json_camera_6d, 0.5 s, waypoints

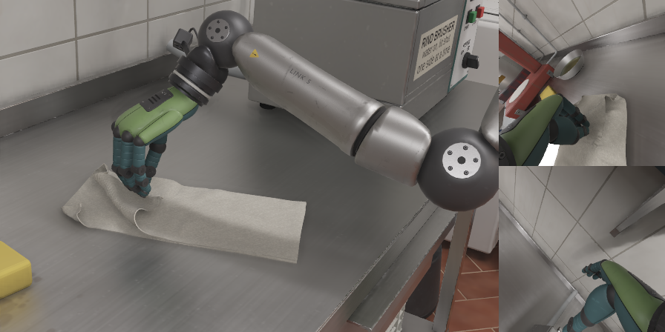R -31 -456 1159, -7 91 42, -96 -17 21, 96, tips 15 -12 123, 21 106 124, 4 106 125, -13 107 122, -28 104 102. L -147 20 929, -9 91 40, 89 -10 44, 0, tips 15 -42 125, 21 -52 126, 4 -50 125, -13 -51 121, -28 -53 109. Camera 1313, 7 -91 -42
{"right": {"position": [-0.031, -0.456, 1.159], "rotation": [-0.261, 0.390, -0.883, -0.963, -0.168, 0.211], "gripper": 0.096, "thumb": [0.015, -0.012, 0.123], "index": [0.021, 0.106, 0.124], "middle": [0.004, 0.106, 0.125], "ring": [-0.013, 0.107, 0.122], "little": [-0.028, 0.104, 0.102]}, "left": {"position": [-0.147, 0.020, 0.929], "rotation": [-0.445, -0.396, 0.803, 0.891, -0.104, 0.442], "gripper": 0.000, "thumb": [0.015, -0.042, 0.125], "index": [0.021, -0.052, 0.126], "middle": [0.004, -0.050, 0.125], "ring": [-0.013, -0.051, 0.121], "little": [-0.028, -0.053, 0.109]}}

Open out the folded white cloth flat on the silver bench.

{"right": {"position": [-0.031, -0.456, 1.159], "rotation": [-0.261, 0.390, -0.883, -0.963, -0.168, 0.211], "gripper": 0.096, "thumb": [0.015, -0.012, 0.123], "index": [0.021, 0.106, 0.124], "middle": [0.004, 0.106, 0.125], "ring": [-0.013, 0.107, 0.122], "little": [-0.028, 0.104, 0.102]}, "left": {"position": [-0.148, 0.028, 0.933], "rotation": [-0.445, -0.396, 0.803, 0.891, -0.105, 0.442], "gripper": 0.041, "thumb": [0.015, -0.018, 0.124], "index": [0.021, -0.075, 0.126], "middle": [0.004, -0.075, 0.125], "ring": [-0.013, -0.074, 0.121], "little": [-0.029, -0.076, 0.109]}}
